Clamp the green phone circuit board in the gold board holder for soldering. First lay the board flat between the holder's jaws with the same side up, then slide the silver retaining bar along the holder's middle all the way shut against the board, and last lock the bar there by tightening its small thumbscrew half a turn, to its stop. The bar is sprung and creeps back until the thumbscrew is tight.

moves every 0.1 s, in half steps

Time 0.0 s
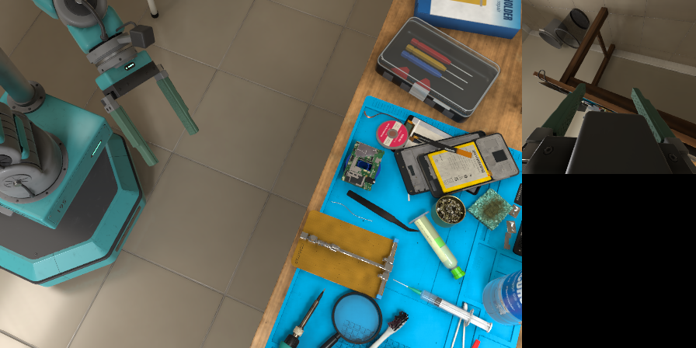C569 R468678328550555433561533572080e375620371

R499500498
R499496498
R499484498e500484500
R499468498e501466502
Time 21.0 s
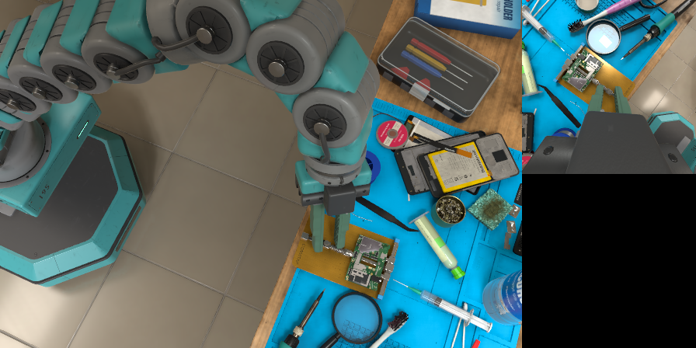C569 R524665286507591459402499481018e463614335

R499494498500462500500
R498498499500446500500
R498494501501436498500
R501496502502432499500
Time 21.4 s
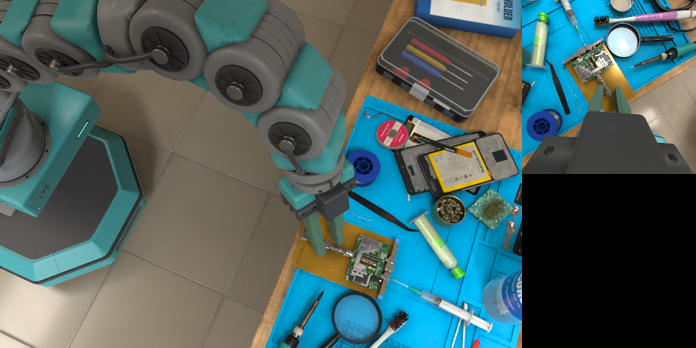C569 R524664286524591465418499443018e452606332

R501496502502432499500
R501500502502432499500
R499498502502432499500
R501494502499434498500
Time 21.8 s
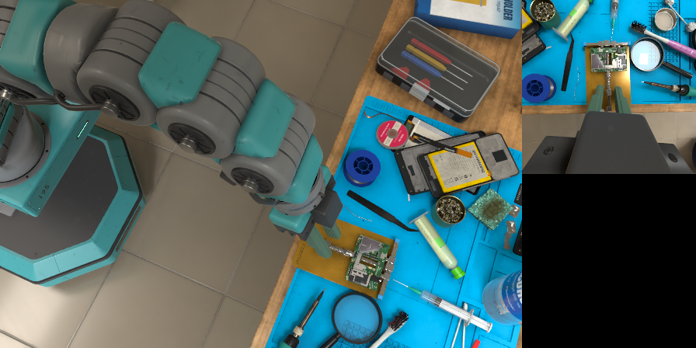C569 R524664287537591482457500410018e442603323

R500498500499434498500
R498500501502432499500
R498500501502440499500
R497502503500452500500
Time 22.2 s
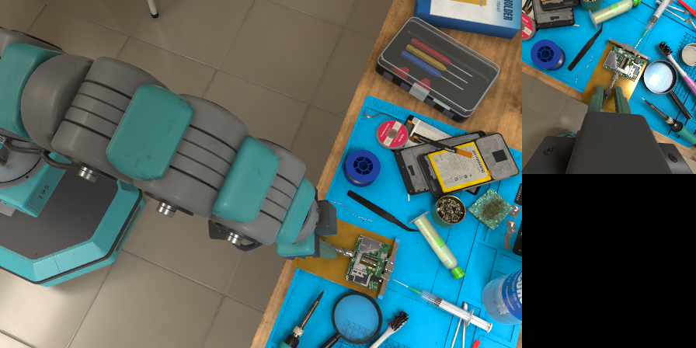C569 R524665287542591502503500400018e441607314

R498496501499466498500
R496502501500478500500
R498500501500488500500
R500498500
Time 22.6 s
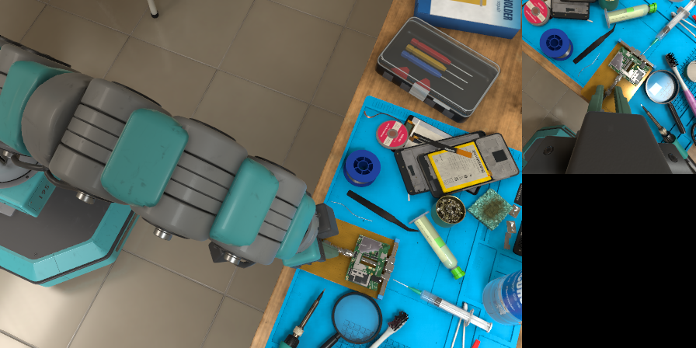C569 R524665287541591508518500402018e442609311

hold
hold
hold
R498498499500500500495
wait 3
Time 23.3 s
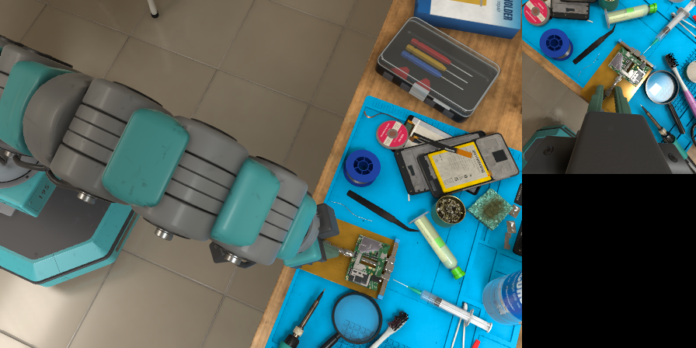C569 R524665287541591508518500402018e443609311

hold
R498498501500500500496
hold
R498498501500500500497
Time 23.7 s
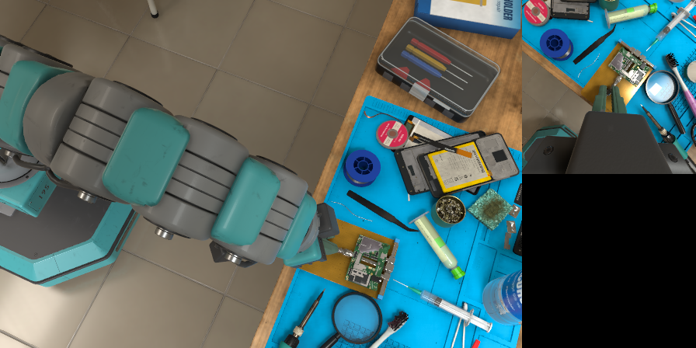C569 R524665287541591508518500402008e443609311

hold
hold
R498500499
R498504499499500498497
R501506498499500498504
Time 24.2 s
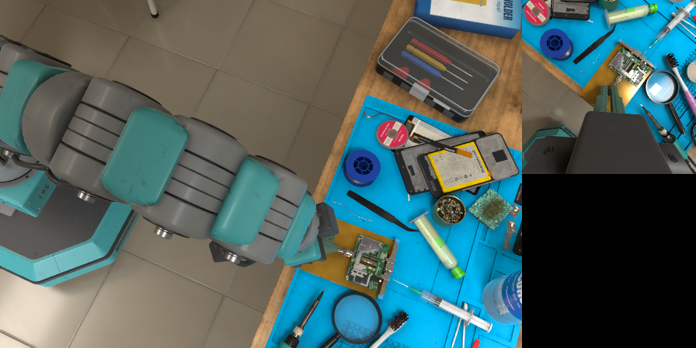C569 R524665287542591508518500402005e442609311

R507506496
R509506495
R505506496500504500500
R501506498500508500500
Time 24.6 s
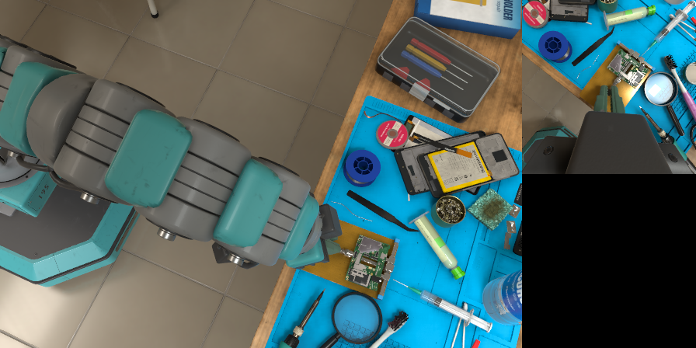C569 R525665287542591507517500401005e444610311

R501506498500512500500
R501506498500518500500
R501506498500522500500
R501506498500524500500
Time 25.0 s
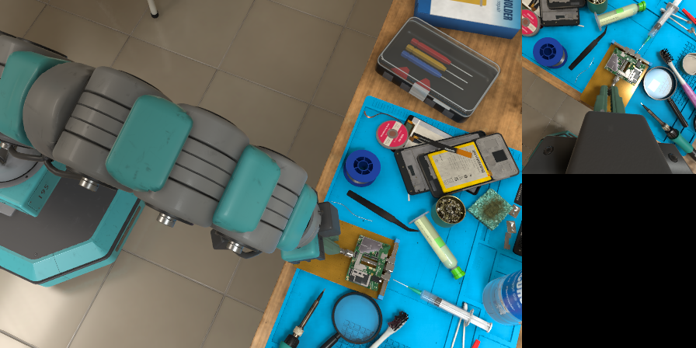C569 R525665287543590502504500400005e442608313

R501506498501526502500
R501506496501530502500
R501506496500532500500
R501506496500532500500
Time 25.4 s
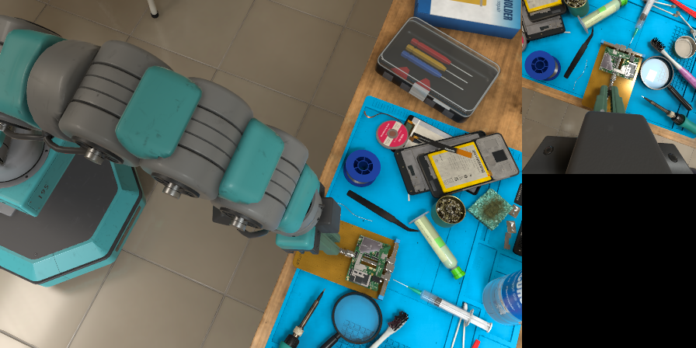C569 R525665286542591492482500402005e441606317

R501506496500532500500
R499506498500532500500
R499506498502534499500
R498506499502534499500
